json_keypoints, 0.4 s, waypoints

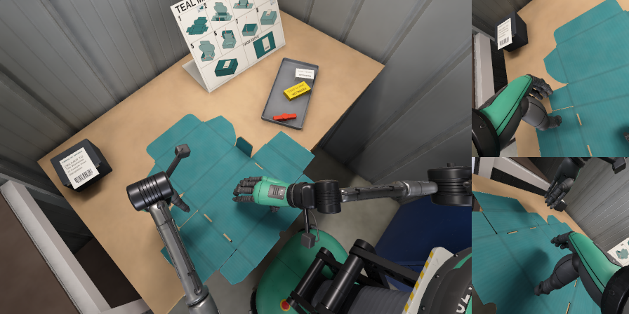R 419 -2 843, 23 12 -97, 87 42 26, 96, tips 15 -12 123, 21 106 124, 4 107 126, -13 107 122, -28 104 102. L 573 149 892, -37 -11 -92, -90 -20 38, 52, tips 15 -13 125, 21 -80 126, 4 -80 125, -12 -81 122, -28 -83 110. Base. Camera 350 154 1504, 29 -32 -90, -76 -66 -1
{"right": {"points": [391.8, -15.8, 958.6, 369.1, -26.1, 827.7, 469.9, 22.7, 857.8], "thumb": [14.9, -11.8, 122.8], "index": [20.8, 106.2, 124.0], "middle": [4.1, 106.7, 125.6], "ring": [-12.6, 107.2, 121.8], "little": [-27.7, 104.1, 101.7]}, "left": {"points": [616.5, 162.0, 1002.9, 540.2, 141.7, 905.7, 605.0, 155.8, 878.3], "thumb": [15.1, -13.2, 124.5], "index": [20.7, -79.9, 125.5], "middle": [4.2, -79.9, 125.5], "ring": [-12.4, -81.2, 121.6], "little": [-27.9, -83.3, 109.7]}, "base": [0.0, 0.0, 0.000]}

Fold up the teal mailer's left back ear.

{"right": {"points": [391.7, -16.0, 938.4, 368.7, -26.0, 807.5, 469.6, 22.8, 837.5], "thumb": [14.9, -11.7, 123.1], "index": [21.2, 106.4, 123.8], "ring": [-12.5, 106.7, 121.1], "little": [-27.6, 103.8, 101.9]}, "left": {"points": [643.7, 185.8, 1005.9, 564.6, 158.3, 912.7, 626.1, 179.7, 882.0], "thumb": [15.0, -13.3, 124.6], "index": [20.7, -80.1, 125.5], "middle": [4.2, -80.1, 125.5], "ring": [-12.4, -81.4, 121.6], "little": [-27.9, -83.4, 109.7]}, "base": [0.1, 0.0, 0.000]}
